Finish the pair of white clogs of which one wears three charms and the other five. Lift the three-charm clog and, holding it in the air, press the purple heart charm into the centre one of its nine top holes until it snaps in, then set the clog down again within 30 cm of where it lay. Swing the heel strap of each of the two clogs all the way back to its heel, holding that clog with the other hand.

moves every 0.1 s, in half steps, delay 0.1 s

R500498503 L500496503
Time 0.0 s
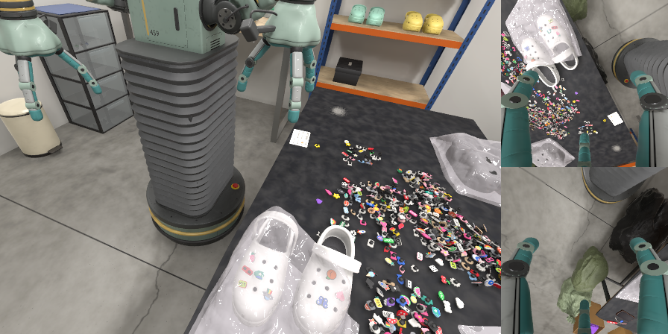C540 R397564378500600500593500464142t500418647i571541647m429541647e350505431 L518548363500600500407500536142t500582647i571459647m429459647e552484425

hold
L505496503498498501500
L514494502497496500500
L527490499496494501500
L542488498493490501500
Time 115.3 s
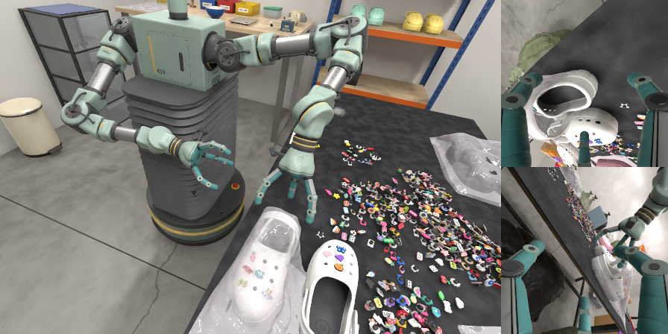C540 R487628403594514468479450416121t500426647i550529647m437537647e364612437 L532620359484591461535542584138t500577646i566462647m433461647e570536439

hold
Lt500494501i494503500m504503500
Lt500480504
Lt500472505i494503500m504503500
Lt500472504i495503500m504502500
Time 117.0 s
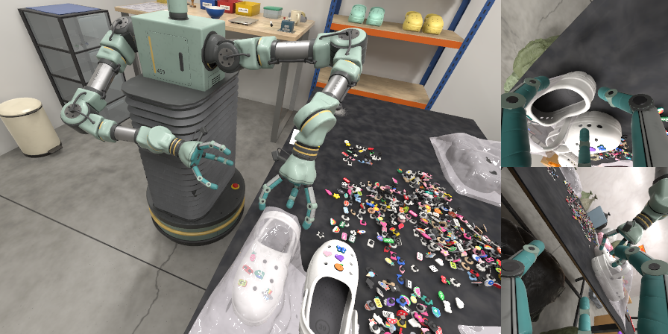C540 R487628403594514468479450416121t500426647i550529647m437537647e364612437 L533624357485594470543533584095t500532647i557467647m440465647e570545434

L500550487e495664484
L501548494
L499542496
L496526498
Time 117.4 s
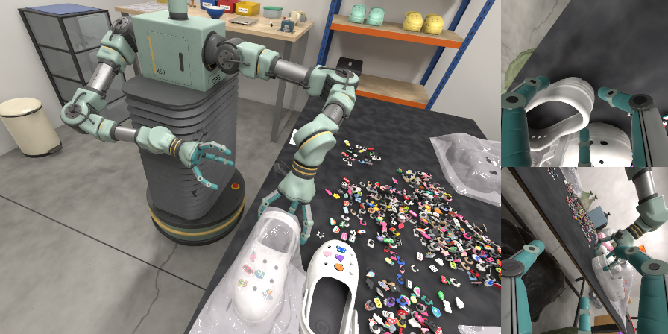C540 R487628403594514468479450416121t500426647i550529647m437537647e364612437 L533633354486597478549526583095t500532646i557467647m440465647e570569431

hold
hold
hold
hold
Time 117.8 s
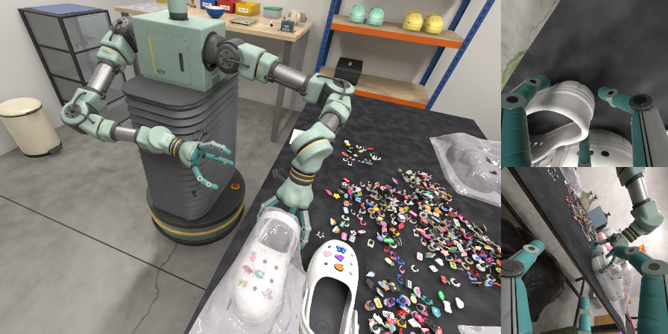C540 R487628403594514468479450416121t500426647i550529647m437537647e364612437 L533637354487597477549526583095t500532646i557467647m440465647e570575431

Lt500487500i488507500m510506500
Li485509501m512507501
Li486508500m512507500
Lm509505500
L500496503502500499500i495503499m506504499
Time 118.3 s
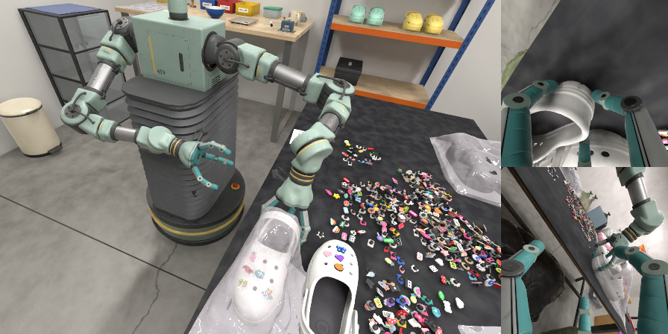C540 R487628403594514468479450416121t500426647i550529647m437537647e364612437 L532637354487596477549526583069t500520646i544475647m451472647e570575431

Li493504498m509505498
Li490505498m511505498
Li488505497m514505498
Li485504498m517504498
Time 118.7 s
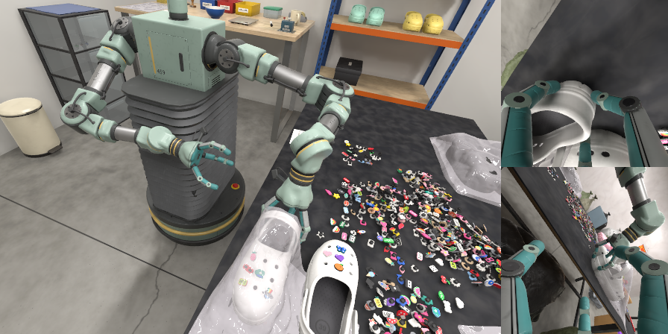C540 R487628403594514468479450416121t500426647i550529647m437537647e364612437 L532637353487597478550525583066t500520647i543477646m453475646e569576430

Lt500499500i483503498m520504498
L500496503t500498500i481502498m520502498
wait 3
L503492508496500501500
L503488513494500502500
L503488520494502502500e510394503
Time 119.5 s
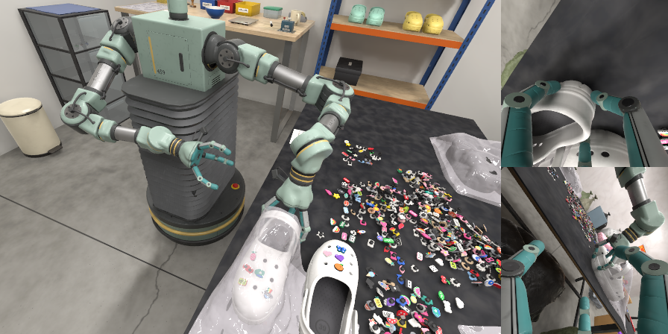C540 R487628403594514468479450416121t500426647i550529647m437537647e364612437 L533637354487597478549525583065t500519647i543477646m454474646e569575431

L507490528e499356496
L513490533
L519490536498500501500
L519492536
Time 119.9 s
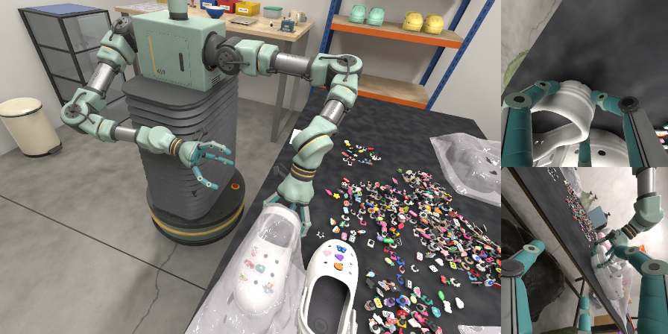C540 R487628403594514468479450416121t500426647i550529647m437537647e364612437 L534636358486596476550528582065t500519647i543476646m454474646e570550431

L517494535
L511494527
hold
hold
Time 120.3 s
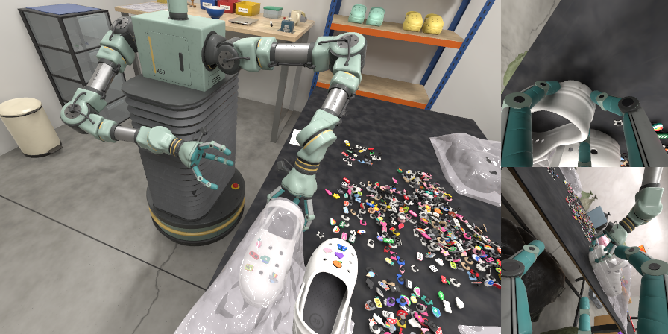C540 R487628403594514468479450416121t500426647i550529647m437537647e364612437 L537636362486596476549528582065t500519647i543476646m454474646e569543433

L501496504
hold
hold
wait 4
L504496512
